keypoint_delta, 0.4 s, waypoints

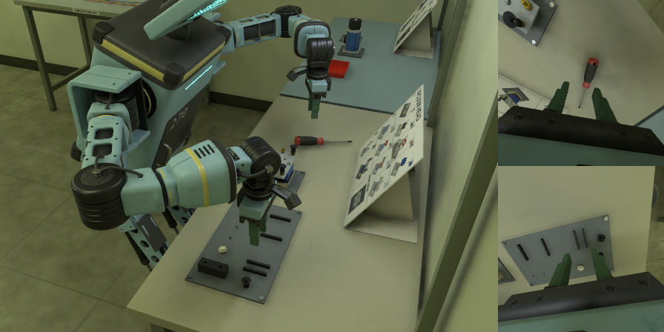R 27 727 775, 1 100 1, -36 2 -93, 37. L 215 708 1334, 0 100 0, -8 0 100, 44. Base. Camera 856, 0 57 82, 100 -1 0

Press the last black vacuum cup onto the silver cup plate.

R492550443499501498499500498 L499500502501501497502500497 B500500500
